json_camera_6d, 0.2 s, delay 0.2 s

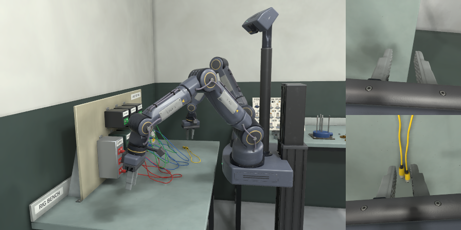R 112 149 1946, -5 93 37, -95 7 -30, 22. L -150 247 1035, -19 96 20, -20 16 -97, 34. Base. Camera 574, -2 -99 -16
{"right": {"position": [0.112, 0.149, 1.946], "rotation": [0.308, 0.364, -0.879, -0.950, 0.073, -0.303], "gripper": 0.022}, "left": {"position": [-0.150, 0.247, 1.035], "rotation": [0.961, 0.220, -0.166, -0.204, 0.162, -0.966], "gripper": 0.034}, "base": [0.000, 0.000, 0.000]}

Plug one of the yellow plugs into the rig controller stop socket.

{"right": {"position": [0.090, 0.169, 2.003], "rotation": [0.308, 0.470, -0.827, -0.948, 0.076, -0.310], "gripper": 0.034}, "left": {"position": [-0.151, 0.247, 1.035], "rotation": [0.961, 0.219, -0.166, -0.204, 0.162, -0.965], "gripper": 0.034}, "base": [0.000, 0.000, 0.000]}
